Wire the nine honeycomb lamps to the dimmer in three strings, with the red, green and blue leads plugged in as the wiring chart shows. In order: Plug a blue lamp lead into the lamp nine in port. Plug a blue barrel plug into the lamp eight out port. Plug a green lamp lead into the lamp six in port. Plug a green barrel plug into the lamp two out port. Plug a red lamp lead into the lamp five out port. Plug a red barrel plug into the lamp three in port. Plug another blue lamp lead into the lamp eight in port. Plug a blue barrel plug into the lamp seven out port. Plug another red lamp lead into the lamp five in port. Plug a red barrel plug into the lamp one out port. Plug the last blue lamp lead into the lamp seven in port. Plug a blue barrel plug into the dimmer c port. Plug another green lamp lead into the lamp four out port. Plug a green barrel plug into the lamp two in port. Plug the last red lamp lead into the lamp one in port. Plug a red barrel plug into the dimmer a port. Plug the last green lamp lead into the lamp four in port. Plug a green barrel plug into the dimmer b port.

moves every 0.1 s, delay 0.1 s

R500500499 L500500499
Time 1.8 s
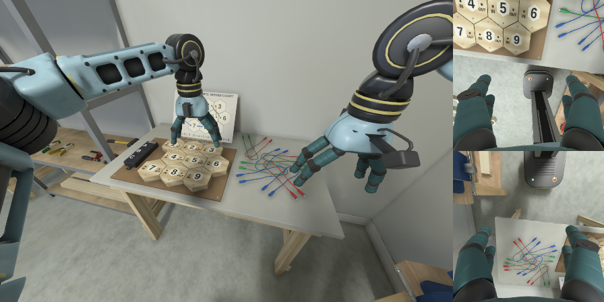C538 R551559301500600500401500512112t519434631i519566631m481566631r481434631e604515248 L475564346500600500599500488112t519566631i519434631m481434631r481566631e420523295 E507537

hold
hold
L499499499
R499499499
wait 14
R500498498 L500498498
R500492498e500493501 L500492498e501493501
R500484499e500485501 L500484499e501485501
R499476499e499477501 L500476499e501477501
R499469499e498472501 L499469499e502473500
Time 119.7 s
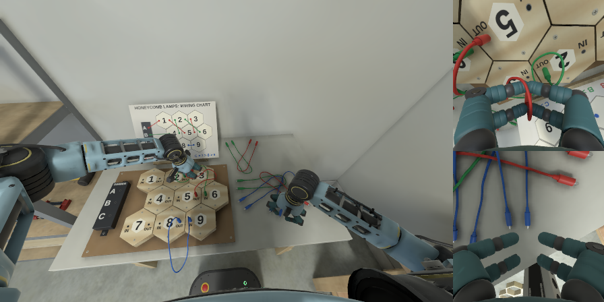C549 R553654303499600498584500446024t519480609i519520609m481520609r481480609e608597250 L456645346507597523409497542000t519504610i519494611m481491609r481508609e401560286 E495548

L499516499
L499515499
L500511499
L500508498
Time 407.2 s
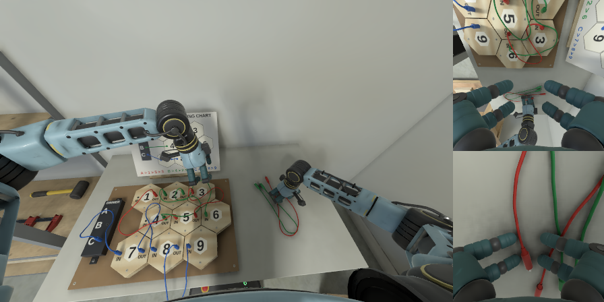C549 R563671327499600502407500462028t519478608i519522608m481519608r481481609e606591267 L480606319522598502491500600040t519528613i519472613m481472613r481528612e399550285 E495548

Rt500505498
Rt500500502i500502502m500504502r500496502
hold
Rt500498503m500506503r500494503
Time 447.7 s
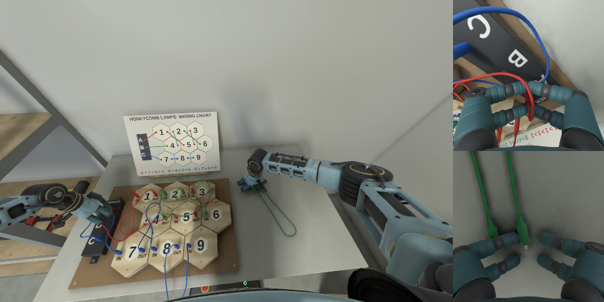C549 R529671341499600501408500462023t518480609i519519609m481520609r481480609e582584295 L378655306514598516424501565000t519504610i519494610m481492608r481509608e370559234 E495548

hold
Ri500502502 Lt500494496
Ri500502502
Lm500508494
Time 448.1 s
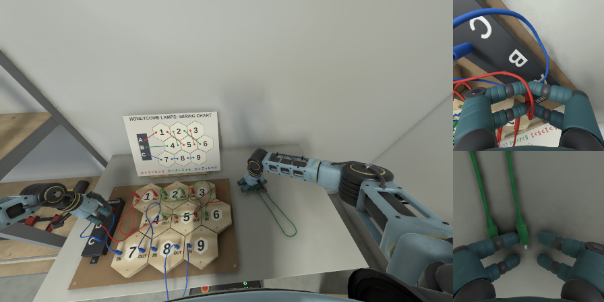C549 R529671341499600501408500462023t518480609i519519609m481520609r481480609e582584295 L378655306514598515424501565000t519504610i519494610m481491609r481509609e371559233 E495548

hold
R502502500500499500500
R502503500501494500500i500503501
R503504500501489500500t500504501i500496501m500495500r500505500
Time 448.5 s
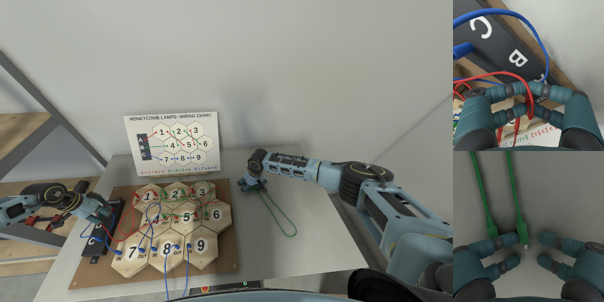C549 R529671341499600501408500461023t518480609i519520609m481520609r481480609e582584295 L378655306514598515424501565000t519504610i519494610m481491610r481509610e371559233 E495548

R504504499501487500500t500505500i500495500
R504505499500489500500t500505500m500495500r500505500
R503504499500492501500t500505500i500496500m500495500r500505500
R502504499t500504501i500496501m500495501r500505501
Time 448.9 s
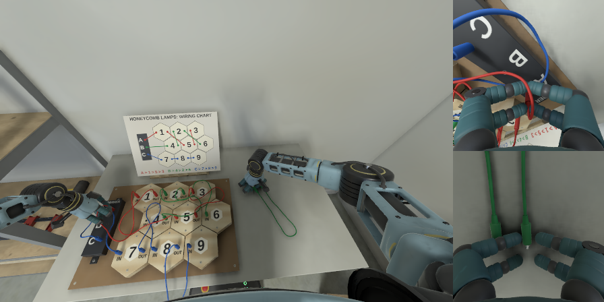C549 R529671341500600501413500451015t518485608i519516608m481515609r481485609e583584295 L378655306514598515424501565000t519504610i519494610m481491610r481509610e371559233 E495548

Rt500504501i500496501m500496501r500504501
Rt500500501i500501501m500496500r500504500
Rt500498501m500495500r500505500
Rm500495500r500505500
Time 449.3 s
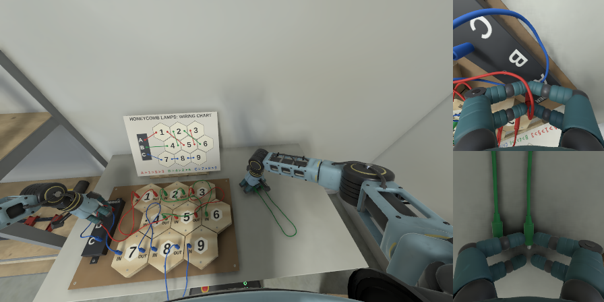C549 R530671341499600501415500447008t518489608i519513608m481510609r481490609e583584295 L378655306514598515424501565000t519504610i519494610m481491610r481509610e371559233 E495548

Rm500496501r500504501
Rt500500501i500499501m500500499r500500499
Rt500502500i500496499m500498498r500502498
Rt500504498i500494497m500495496r500505496
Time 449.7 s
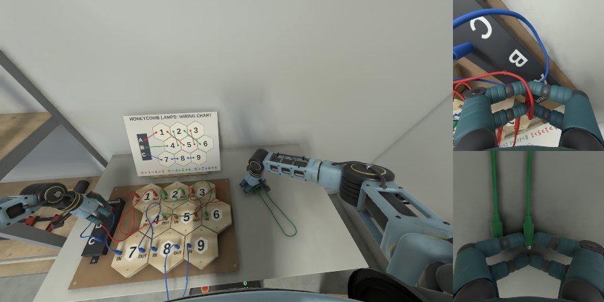C549 R530671341499600502415500447009t518488608i519513608m481507608r481493608e583584295 L378655306514598515424501565000t519504610i519494610m481491610r481509610e371559233 E495548

Rm500495496r500505496
hold
Ri500495498
hold
R501501498t500505498i500492496m500492494r500508494 Lt500497499i500507497m500505498r500494498
R501498498t500507497i500490494m500490493r500510493 L502499500t500511512i500492511m500492511r500508511
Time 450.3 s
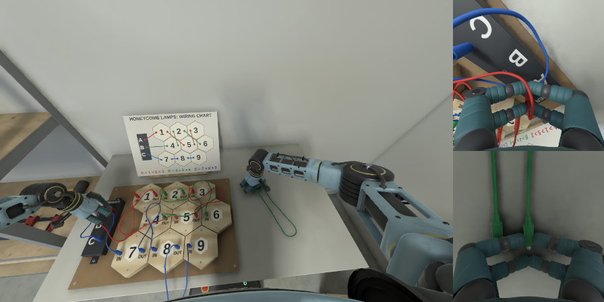C549 R530672341499600501415500447006t518489607i519512607m481506607r481494607e583584294 L378655306514598515424501565000t519504610i519494610m481491610r481509610e371559233 E495548

R501492498m500490492r500510492 Lt500530520i500472519m500475519r500525519
R501485499t500507496i500489493 Lt500535517i500467517m500470518r500530518
R501474499m500490492r500510492 Li500472510m500476510r500524510
R501463499 L500498498t500514502i500483504m500483504r500517504
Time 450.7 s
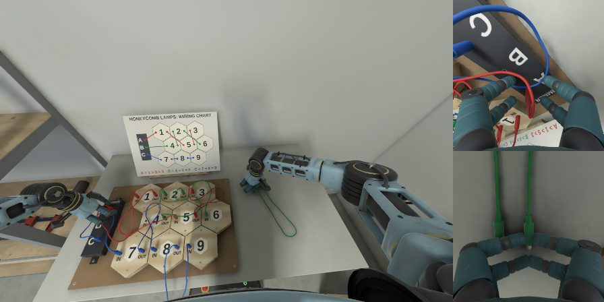C549 R529669341499600501415500447005t518490607i519512607m481505607r481495607e583583294 L378654306514598515424501565051t519535630i519468629m481468628r481532628e370559233 E495548

R502451499501508504500 L500495498m500491502
R504440499501521512500 L501491499r500505501
R507432498500532521500e544477480 L501484499
R511428497498539526500e549476472 L502475499
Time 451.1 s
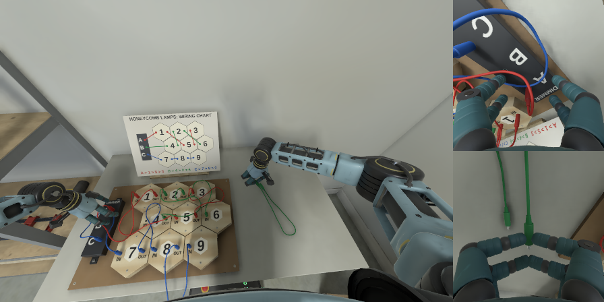C549 R530649340488599504407491464005t518490607i519511607m481505607r481495607e595576291 L378652306514598515424501565071t519544631i519457631m481456631r481544631e370558231 E495548

R514426496495542529500e548477466 L502468499
R517426496492543531500e545479461 L501465499
R519427495488544534500e541478458 L500465499
R521428495484543536500 L500467500
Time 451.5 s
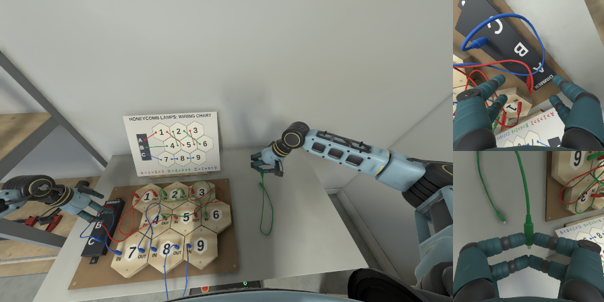C549 R533628340463592510408462506005t518490607i519511607m481505607r481495607e606570283 L378643306514598515424501565071t519544631i519456631m481456631r481544631e370557228 E495548

R522429495479542537500 L501470500
R523429496475540539500 L501473499
R522429496471538541500 L501476499
R521429496467536543500 L501479499
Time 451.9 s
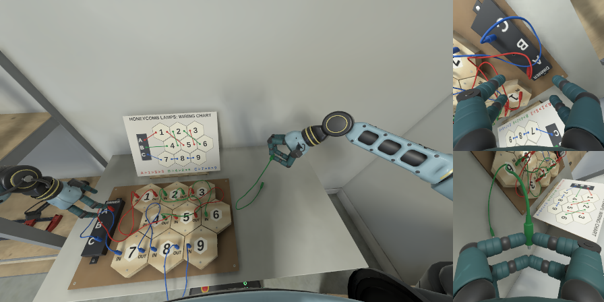C549 R539604338433573516445438556005t518490607i519511607m481505607r481495607e618563268 L378633306514598515424501565071t519544631i519456631m481456631r481544631e370555225 E495548

R518429497463532544500 L500481499
R514429498460528545500 L500482499
R508435498466520538500 L500482500
R501445498478512525500 L500481500
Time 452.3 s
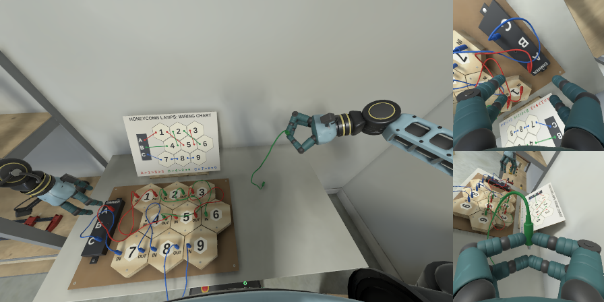C549 R544577337410538521505460592005t518490607i519511607m481505607r481495607e623556255 L378626306514598515424501565071t519544631i519456631m481456631r481544631e370554223 E495548

R493455497 L508478501500504500500
R486460495 L521473502500511500500
R480462492 L534473504500516500500
R476463490 L545477506500517500500
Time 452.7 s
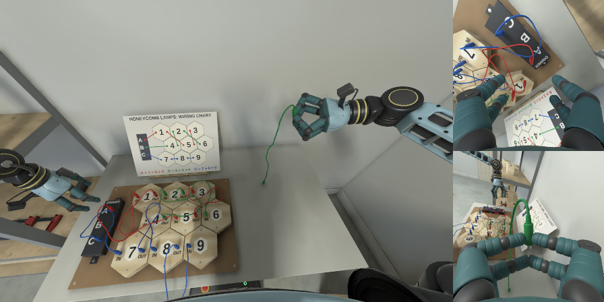C549 R540563336407531522513470594005t518490607i519511607m481505607r481495607e623555255 L384617307515598514430500572071t519544631i519456631m481456631r481544631e370554223 E495548

R472463489 L550482507499515500500
R470462488 L553486507499512500500
R469463488 L554489507500511500500t500493491i500512485m500512485r500488485
R469463488e494497519 L554491507500510500500t500485482i500515482m500515482r500485482e500503517
